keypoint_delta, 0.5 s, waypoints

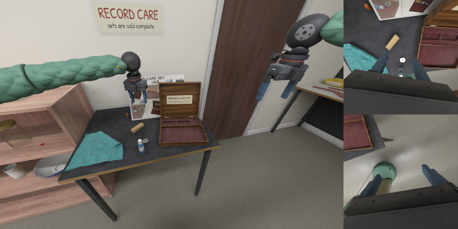R 405 198 422, 0 100 0, 98 0 18, 110. L -188 304 592, 1 100 7, 99 0 -12, 64. Base. Camera 531, 0 56 83, 100 0 0

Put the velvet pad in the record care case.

R500500500500500500500500500 L435647484511495483539496558 B500500500
